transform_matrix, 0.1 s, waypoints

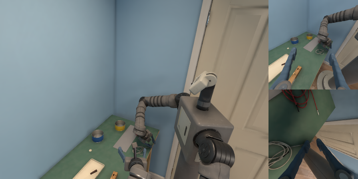R 238 -195 27, -48 -32 -82, -68 -45 58, 26. L 399 124 270, 12 -91 -40, -99 -9 -8, 124. Camera 404 704 887, 1 -92 -39, -100 -3 6
right matrix: 0.553 -0.680 -0.481 0.238 -0.833 -0.451 -0.321 -0.195 0.001 0.579 -0.816 0.027; gripper: 0.026
left matrix: -0.037 -0.992 0.121 0.399 -0.410 -0.095 -0.907 0.124 0.911 -0.083 -0.403 0.270; gripper: 0.124

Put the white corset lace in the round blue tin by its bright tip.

right matrix: 0.545 -0.679 -0.492 0.235 -0.838 -0.440 -0.321 -0.195 0.001 0.588 -0.809 0.027
